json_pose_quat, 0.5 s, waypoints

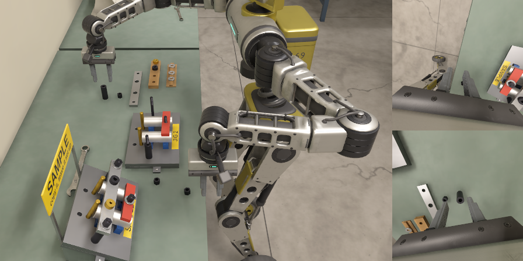R 549 -201 99, 0 0 -100, 100 -9 0, 44. L 240 450 173, 0 0 -100, 100 -10 0, 26. Base. Camera 355 1099 924, -9 -76 -65, -99 12 0
{"right": {"position": [0.549, -0.201, 0.099], "rotation": [0.001, 0.740, 0.673, 0.001], "gripper": 0.044}, "left": {"position": [0.240, 0.450, 0.173], "rotation": [0.001, 0.741, 0.671, 0.001], "gripper": 0.026}, "base": [0.000, 0.000, 0.000]}

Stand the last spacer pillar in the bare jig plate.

{"right": {"position": [0.553, -0.212, 0.088], "rotation": [0.004, 0.740, 0.672, 0.001]}}
